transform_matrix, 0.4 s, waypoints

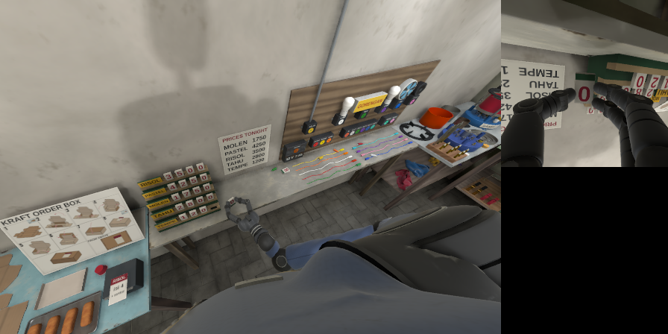R 574 -103 82, 95 31 -6, -31 95 -6, 28, tips 0 -26 176, 15 24 177, -15 24 178. Base. Head -21 49. Camera 126 -35 884, 62 -23 -75, -36 -93 0
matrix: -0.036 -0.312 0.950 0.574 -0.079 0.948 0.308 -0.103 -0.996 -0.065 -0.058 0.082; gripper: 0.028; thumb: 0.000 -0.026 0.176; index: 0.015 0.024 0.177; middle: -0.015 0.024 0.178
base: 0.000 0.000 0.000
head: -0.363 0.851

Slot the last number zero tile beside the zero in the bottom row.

matrix: 0.021 -0.104 0.994 0.570 0.025 0.994 0.103 -0.027 -0.999 0.023 0.024 0.086; gripper: 0.013; thumb: 0.000 -0.012 0.171; index: 0.015 0.014 0.174; middle: -0.015 0.012 0.174
